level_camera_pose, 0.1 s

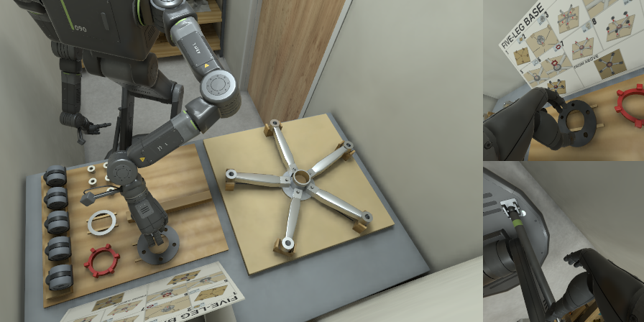R -568 1288 980, 65 54 54, -68 72 10, 96, tips 15 -12 123, 21 106 124, 4 106 125, -12 107 122, -28 104 102. L -168 856 297, -1 100 1, -60 -1 80, 47, tips 15 -15 125, 23 -78 126, 6 -76 126, -10 -40 66, -22 -39 60. Base. Camera 1776, 9 84 54, 99 -11 0
R358822495565554554432572510096t500500500i500500500m500500500r500500500l500500500 L458714324499600501440499580047t500500500i500500500m500500500r500500500l500500500 B500500500

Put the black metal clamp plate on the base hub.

L460713324499600502462498592044t500499500i500501500m500500499
